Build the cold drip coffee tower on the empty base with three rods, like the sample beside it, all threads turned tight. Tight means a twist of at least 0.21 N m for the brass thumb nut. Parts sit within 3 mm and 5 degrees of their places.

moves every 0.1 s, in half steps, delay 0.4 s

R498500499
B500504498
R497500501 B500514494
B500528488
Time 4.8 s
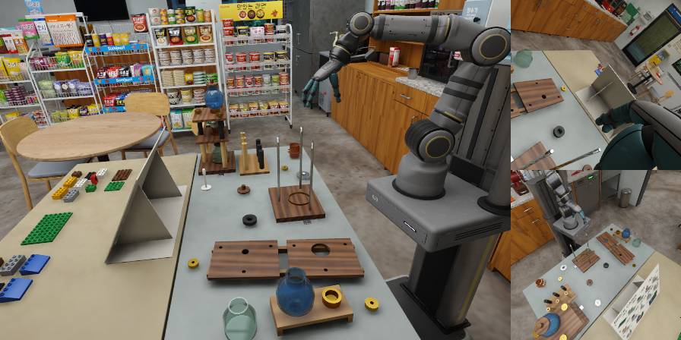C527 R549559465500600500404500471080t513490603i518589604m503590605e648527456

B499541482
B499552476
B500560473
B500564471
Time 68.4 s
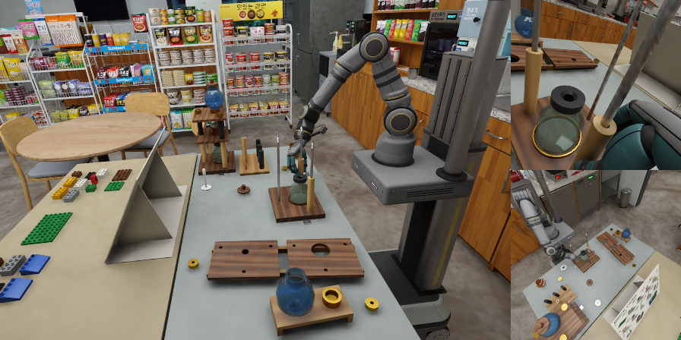C527 R538631496521592466413501450018t513522605i518553605m503553605e598530516

Rm500505500
hold
hold
R498492499
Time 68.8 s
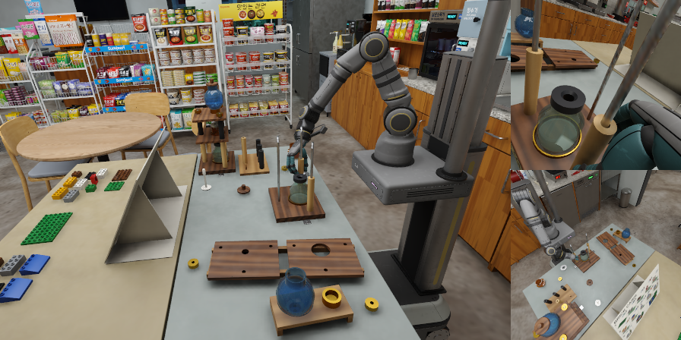C527 R538631496521591466413501450030t513517605i518560606m503560605e598529516

R497470501i499500500
R497446503
R495424507
R492420510500504500500
R485434518498508499500
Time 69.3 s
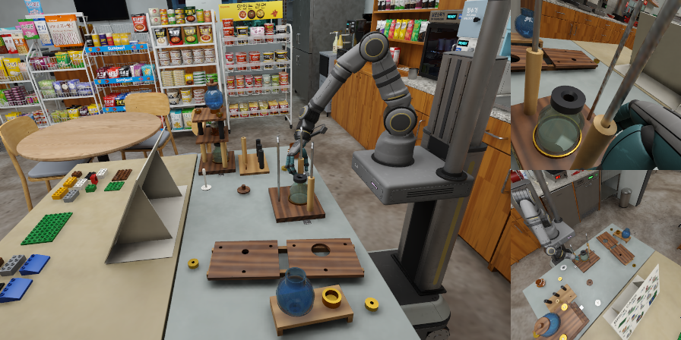C527 R538631496521591466413501450038t513514605i518564605m503565605e599529515

R474456531498512499500
R456478552496518499500
R438488574496526499500
R423494594496534499500
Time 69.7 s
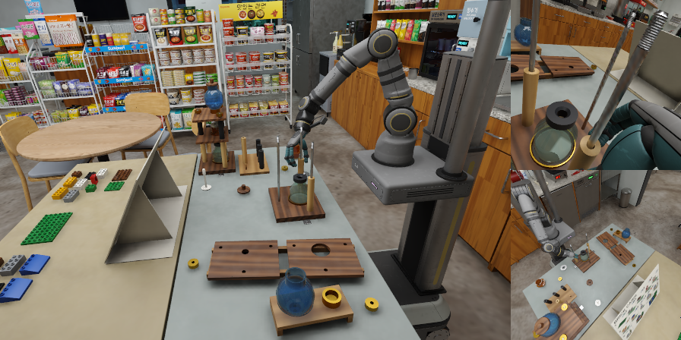C527 R537621497521592466413501450038t513514605i517564605m503565605e605527513

R412496607496540499500
R407496614496544501500
R406496615494544500500
R406496615494544500500
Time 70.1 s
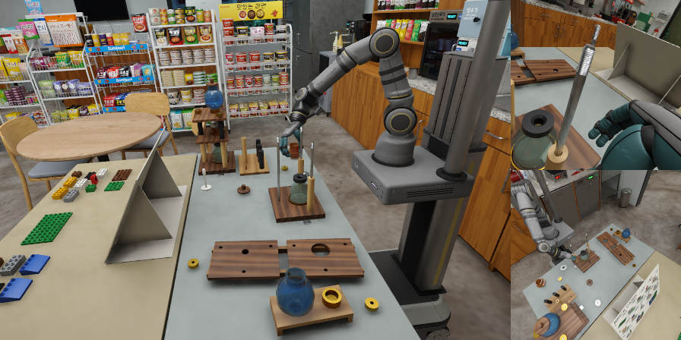C527 R531615504518591462409501459038t513514605i517564605m503565605e605527514

R405498615496544501500
R405498615496544501500
R405498613495544502500
R407496614495544502500
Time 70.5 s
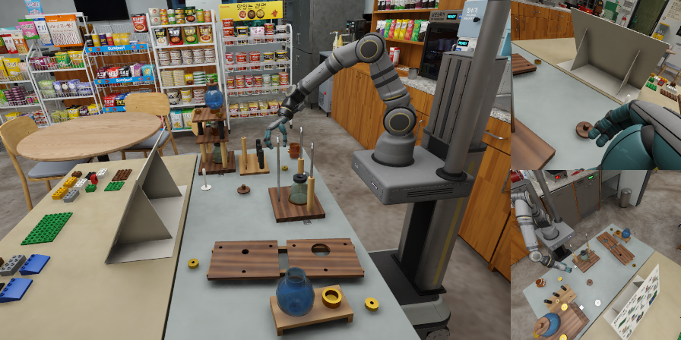C527 R515614523508589456401501483038t513514605i517564605m503565605e594533521

R412496607497542503500
R420496595497538503500
R435498577497532503500
R450498557497524503500
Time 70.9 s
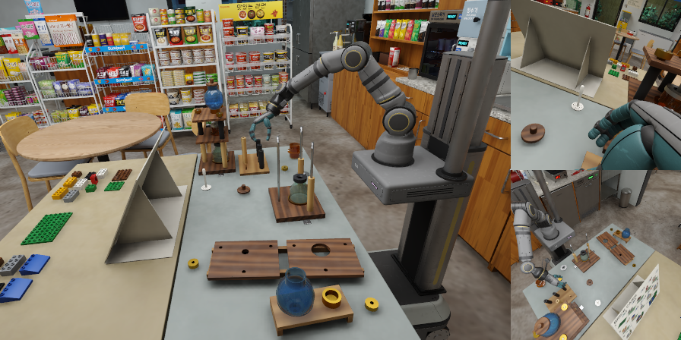C527 R499614542498588452400501507038t513514605i517564605m503565605e585541527

R465498539499516502500
hold
hold
hold
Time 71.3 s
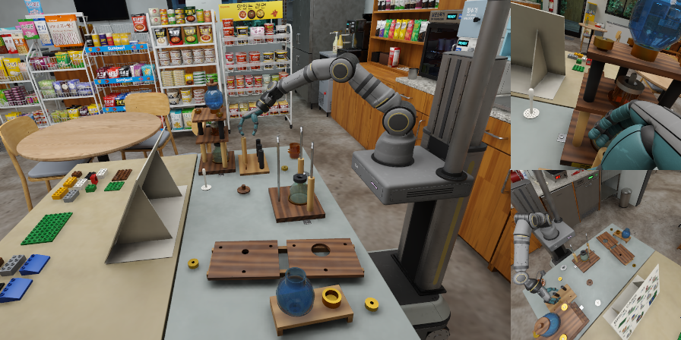C527 R486613557487587452404501527038t513514605i517564605m503565605e578550532

R500500500
hold
hold
hold
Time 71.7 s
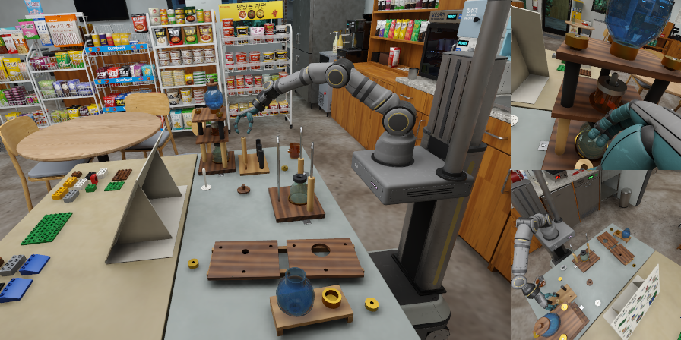C527 R483613561484587453405500532038t513514605i517564605m503565605e577553533

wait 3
R500518500t500501500i500499500
R500538500t500508499i500495499m500497499
R502560501t500503500i500498500m500498500
R502570501t500508499i500495500m500497500
R502572501t500498500i500501500m500499500
R502570501t500498500
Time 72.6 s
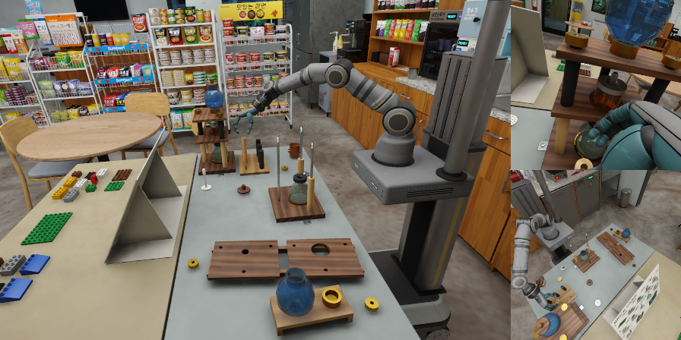C527 R483616561484587453405500532036t513515605i517563605m503564605e577553533

R500558500
R500544500
R500526500
R500512500
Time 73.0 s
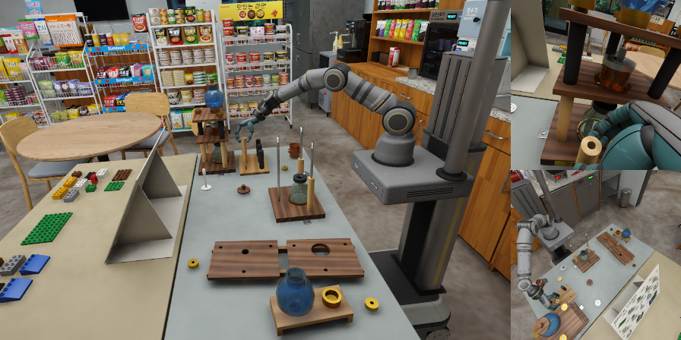C527 R483627561484587453405500532031t513518604i517561605m503562605e575557535

R500504500
hold
hold
Rt500502500i500498500m500498500
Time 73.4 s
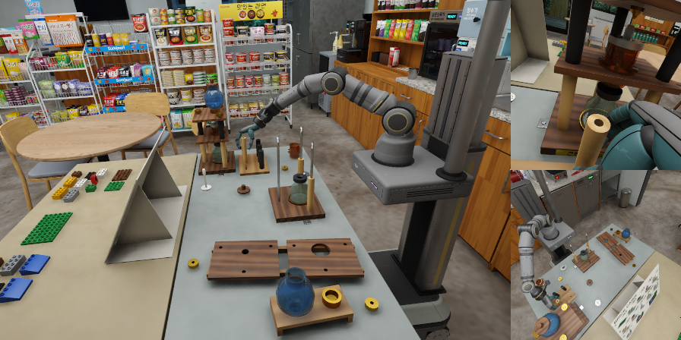C527 R483633561484587453405500532032t513517604i517562605m503562605e574560536

Rt500505500i500496500m500496500
hold
Rt500504500i500496500m500496500
Rt500503500i500496500m500496500
Rt500503500i500496500m500496500
Rt500503500i500496500m500496500
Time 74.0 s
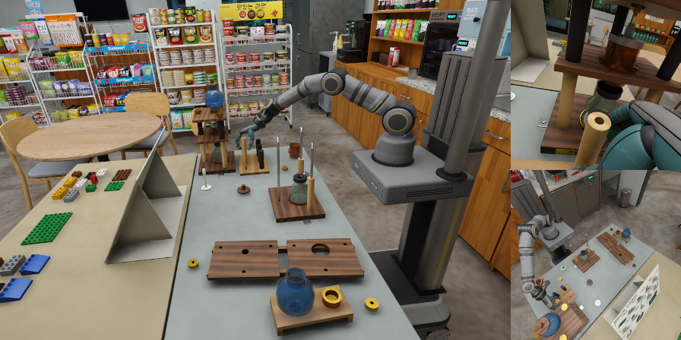C527 R483633561484587453405500532027t513519604i517560605m503560605e574560537

Rt500503500i500496500m500496500
Rt500504500i500498500m500496500
Rt500499500i500501500m500496500
Rt500502500i500498500m501500500
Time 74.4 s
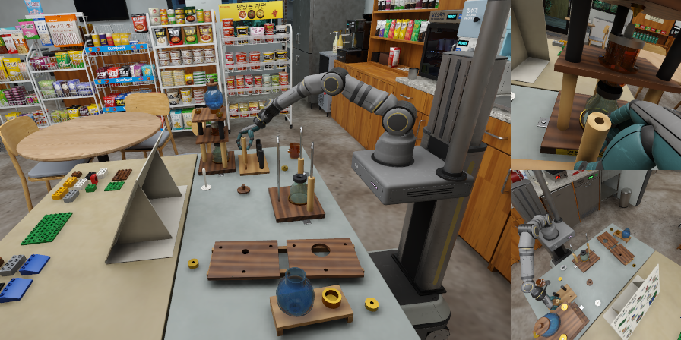C527 R483633561484587453405500532019t513523604i517555605m503555605e574560537

Rt500506498i500495499m500500499
R500496500t500508498m500500499
R500478500m500499499
R500454500i500495499m500497500
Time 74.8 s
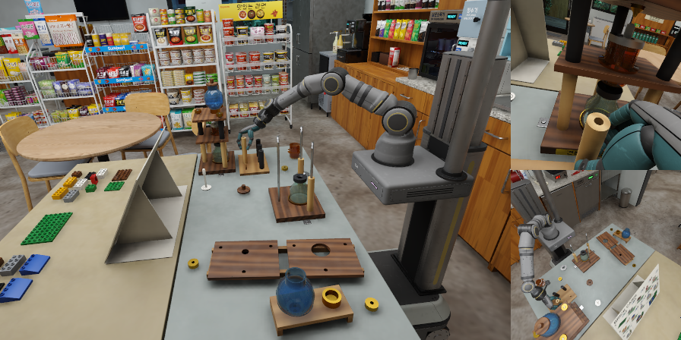C527 R483633561484587453405500532017t513523605i517555605m503552605e574560537

R501424496
R503404491500496500500t501507498
R509402475500488500500
R514410460500480500500t502507498m500498499
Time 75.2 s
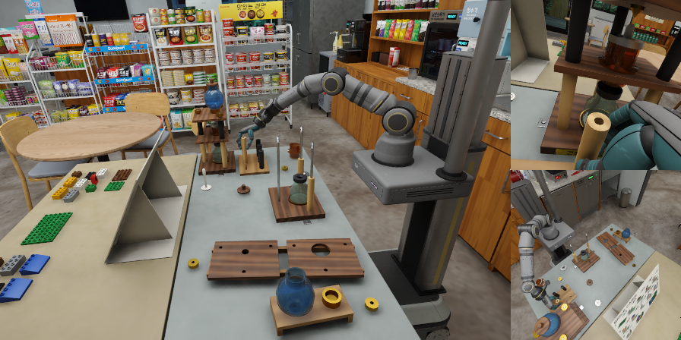C527 R483631561484587453405500532015t512525604i518553605m503553605e575559536

R521424442502470501500i500494498
R526432426502464501500
R532436414503456499500t501508498
R533436406503454499500t501509498i499494498e518464468
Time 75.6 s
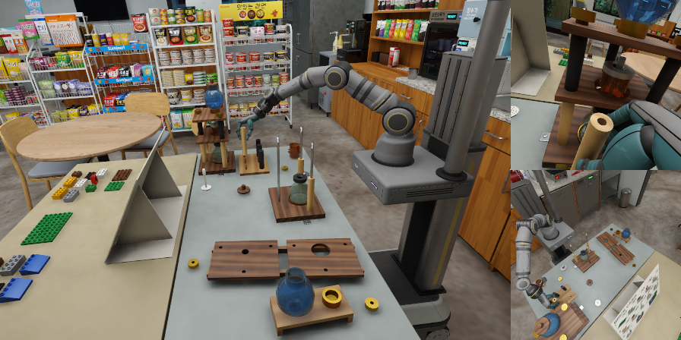C527 R484617559486587452404500529015t512525604i518553606m503552605e578552533

R536436403503450499500i499493498m500498499
R537436401503450499500
R537436401503450499500
R535436400502450501500
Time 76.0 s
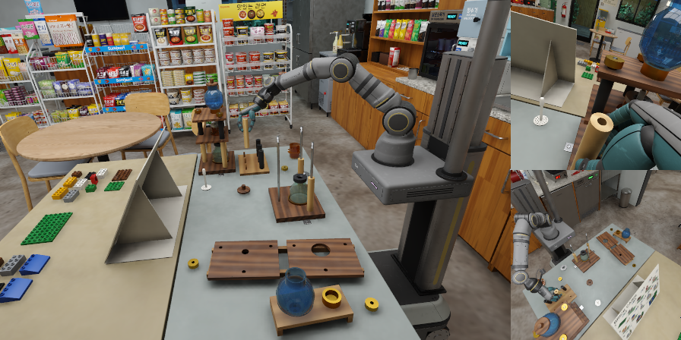C527 R488606547495587452400500509015t513525604i518553605m503551605e581545529

R537436401502450501500
R535434400502450501500
R537434401502450501500
R537436401502450501500
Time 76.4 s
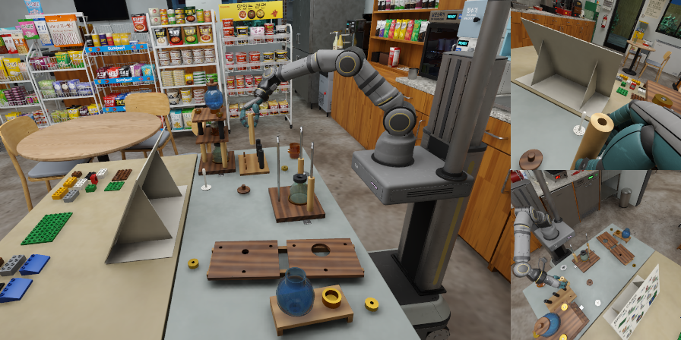C527 R494597533507588453401500485014t513525604i518553605m503551605e584541525

R537436401502450501500
R537436401502450501500
R535434400502450501500
R535436400500450500500
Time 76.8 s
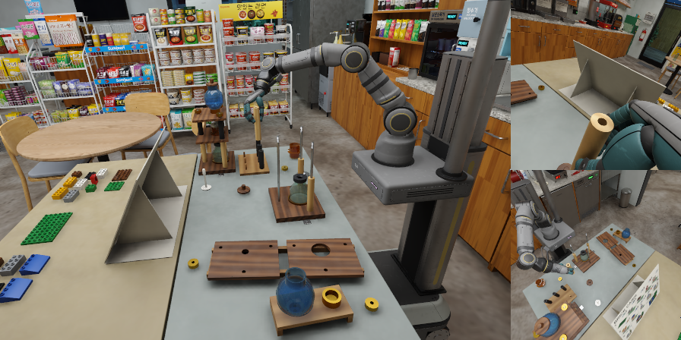C527 R501585514520589459411500455014t513525604i518553605m503551605e587537520

R536438404500452500500
R534444410500456500500
R529454423500464500500
R524466438500470500500
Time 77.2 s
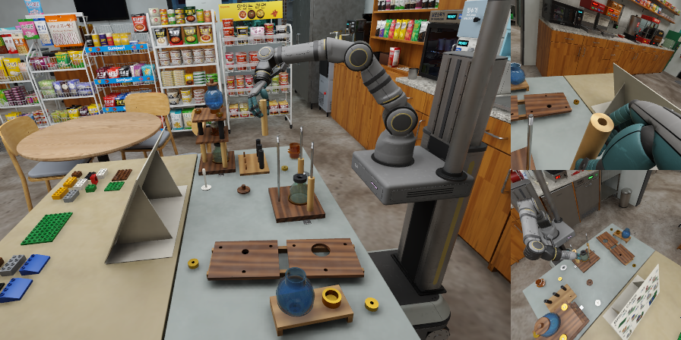C527 R508575498530590468427500432014t513525604i518553605m503551605e587536516

R520486450499476502500
R516502455499478502500
R513512462499480502500
R511514468500484500500
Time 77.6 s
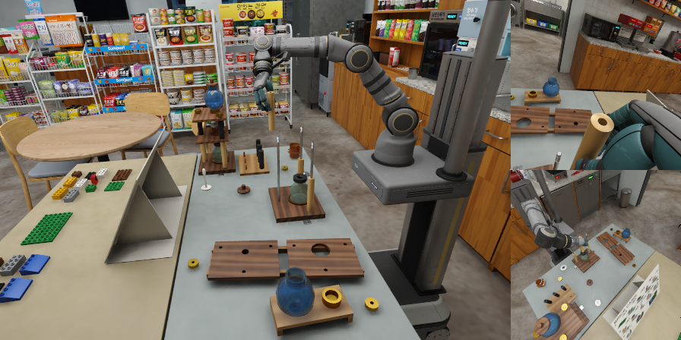C527 R513566484537590476445500416014t513525604i518553605m503551605e585538512

R509510482500490500500
R505506491
hold
hold
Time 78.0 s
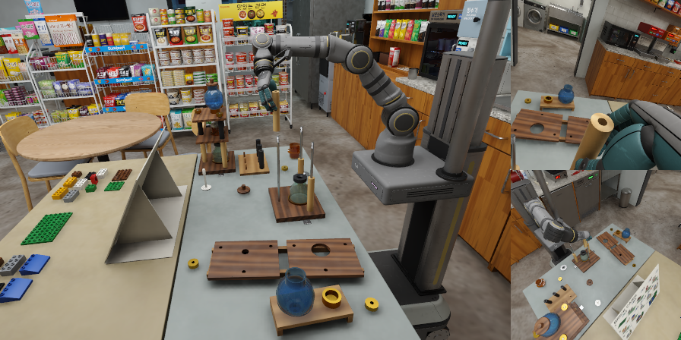C527 R516566478538590481455500411014t513525604i518553605m503551605e584538510

hold
R497500501
R497500503497500501500
R497502503
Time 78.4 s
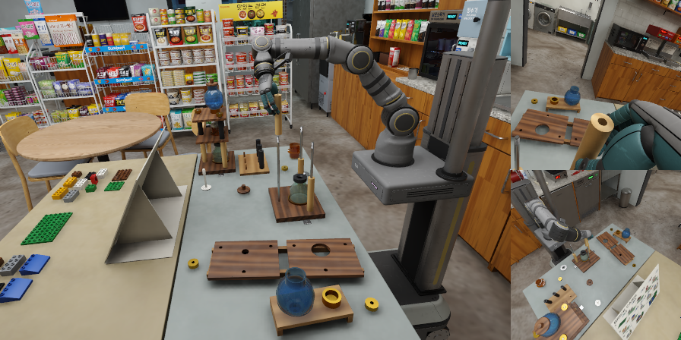C527 R517567475539590482459500409014t513525604i518553605m503551605e584538509

R497506503
R499508502498500499500
R499510502
R499510502
R499510502
R499508502
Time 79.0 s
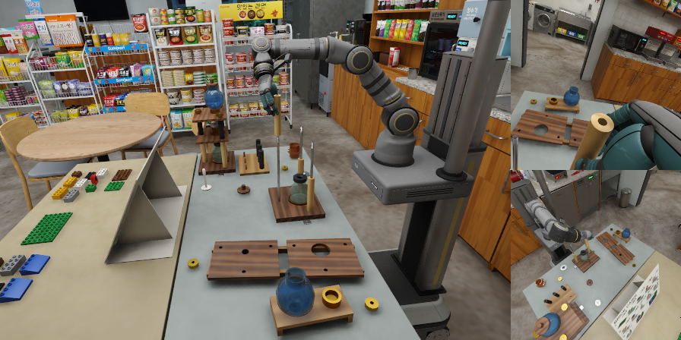C527 R516568475539590481459499409014t513525604i518553605m503551605e584538510

hold
R500502500
hold
R500500500
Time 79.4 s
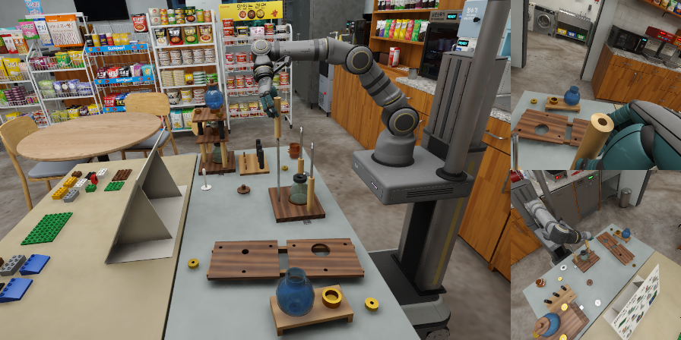C527 R516570475539590481459498409014t513525604i518553605m503551605e584538510

hold
R499502502
R499518502
R499540502
R500566500
R500586500
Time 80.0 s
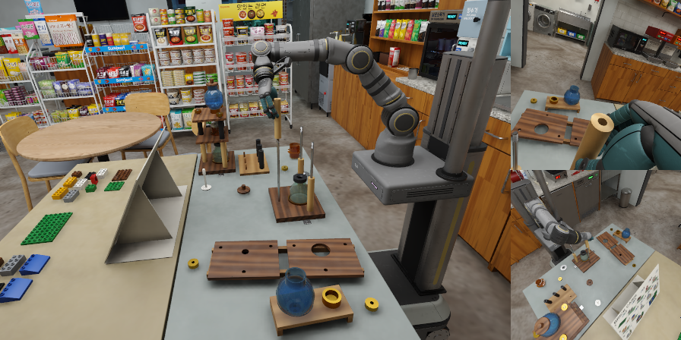C527 R516570475539590481459498409014t513525604i518553605m503551605e584538510

R500600500
R499606502
R499606502
R499606502
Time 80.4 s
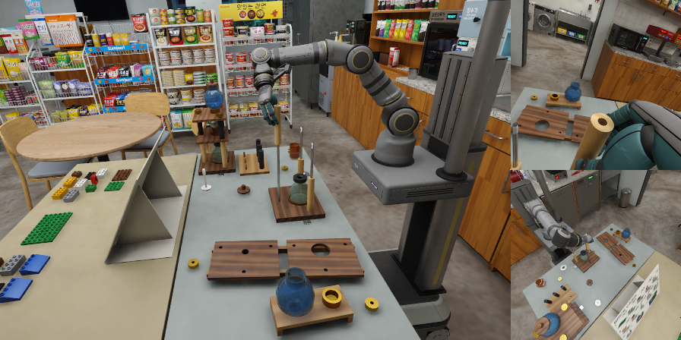C527 R516579475539590481459498409014t513525604i518553605m503551605e584538510

R502606501e480518495
R500608500
R500608500
R500606500
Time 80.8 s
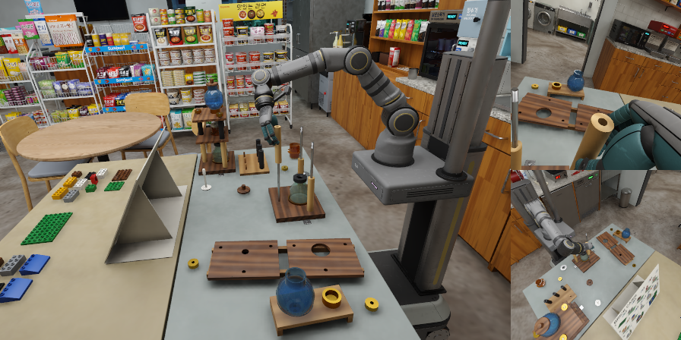C527 R516596476539590481459498409014t513525604i518553605m503551605e582539511

R500600500
R502594501
R501576503
R501558503
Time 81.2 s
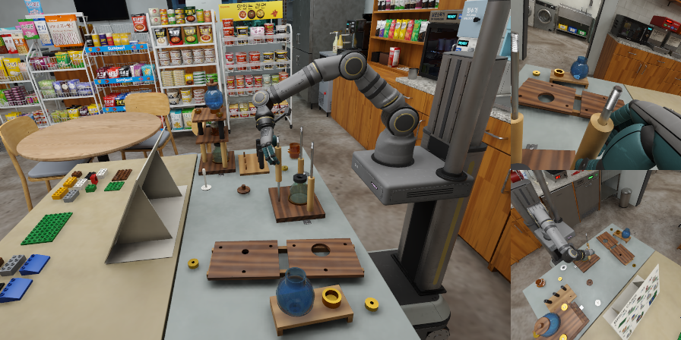C527 R516614475539590481459498409014t513525604i518553605m503551605e578544510

R499540502
R500528500
R500518500
R500508500
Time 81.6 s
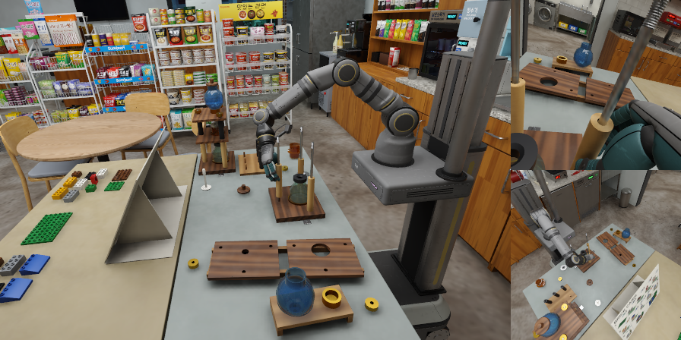C527 R516628476539590481459498409014t513525604i518553605m503551605e574548511

hold
hold
R500500500
hold
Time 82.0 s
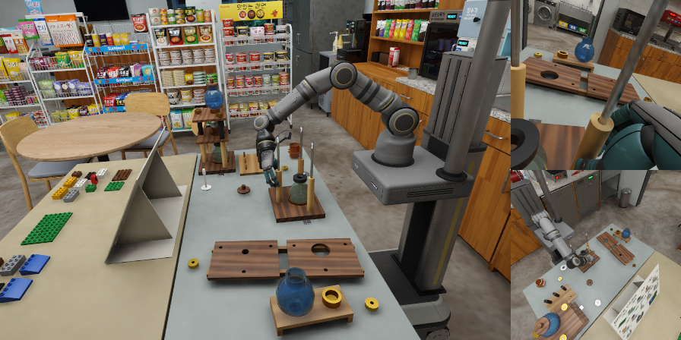C527 R516631476539590481459498409014t514525604i518553605m503551605e573550511

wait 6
Rt500506499i499495499m501499500
Rt500502500i500498500m500499500
Rt500499500i500501500m500501500
Rt500499500i500501500m500502500
Rt500498500i500502500m500503500
Rt500498500i500503500m500503500
Rt500494500i500507500m500507500
Rt500489500i500511500m500512501
Rt500484500i500515500m500517501
Rt500482499i500517499m500519500
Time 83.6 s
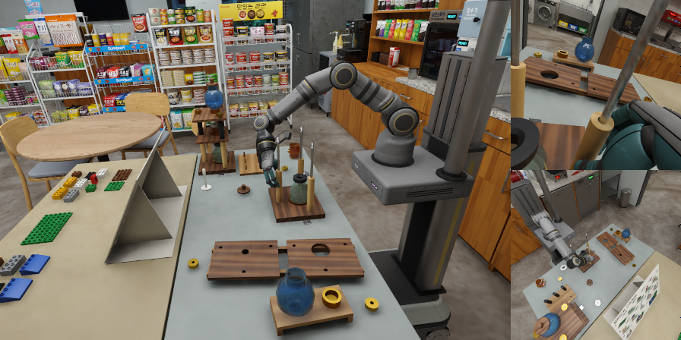C527 R516631475539590481459498409019t513522605i518555606m503554605e573550511

Rt499481500i500518500m500519500
Rt500484499i500513500m500516499
Ri500510499
Rt500496499
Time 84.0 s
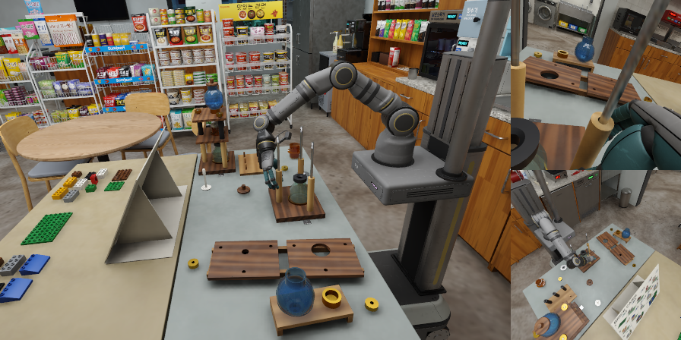C527 R516631475539590481459498409050t513508605i518571606m503570606e573550511

hold
hold
hold
hold
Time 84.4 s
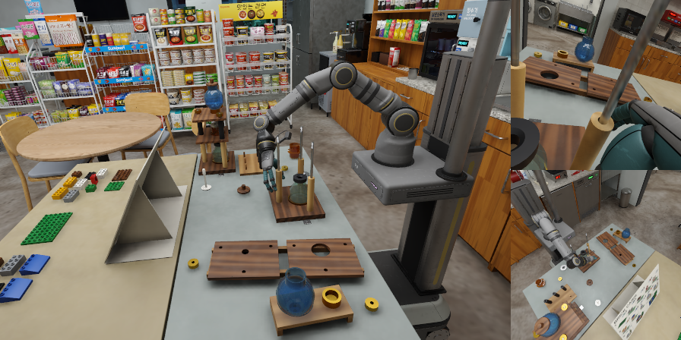C527 R516631475539590481459498409080t513493604i518585605m503586605e573550511

R499494502
R499474502
R499448502
R500412500
R500386500
R501366498
R503356497
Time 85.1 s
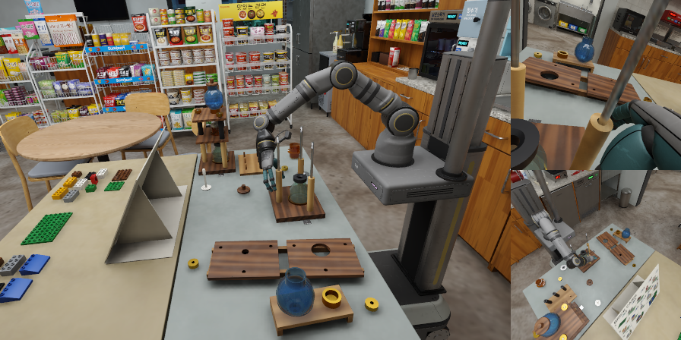C527 R516629476539590481459498409080t513492604i518587605m503586605e574549511

R503354492
R505362485499498502500
R506382477501498503500
R509408467501498503500
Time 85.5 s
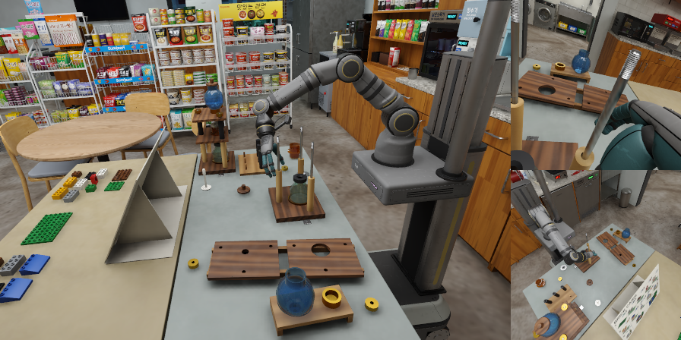C527 R516611475539590481459498409080t513492604i518587605m503586605e580542511

R513440456503498503500
R515470444502498505500
R521504429502496507500
R524534415504496508500
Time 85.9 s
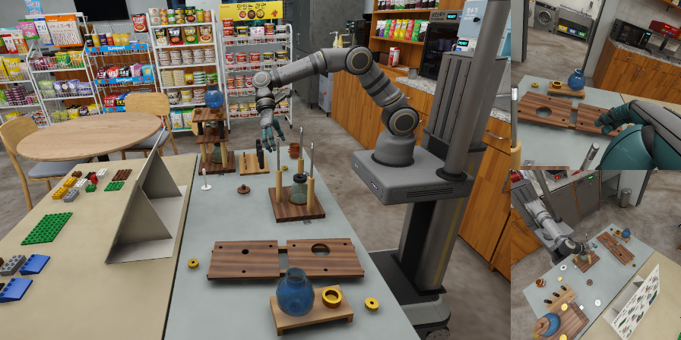C527 R517590473538591482460498408080t513492604i518587605m503586605e585537509

R526560401505494510500
R529578394505494510500
R530586390504494512500
R531590388504494512500
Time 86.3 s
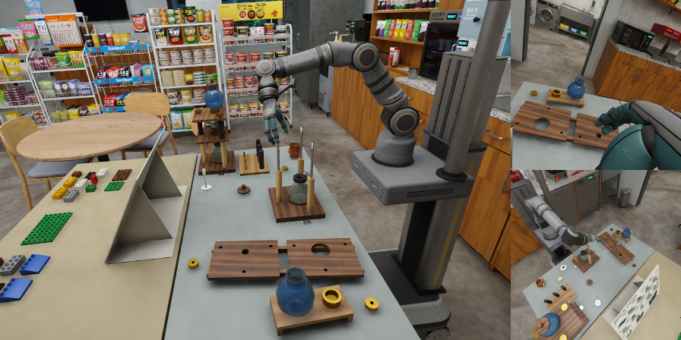C527 R520585463535592484461498408080t513492604i518587605m503586605e588535506

R531590388504494512500
R531592388504494512500
R532592390504496512500
R532592390504496512500
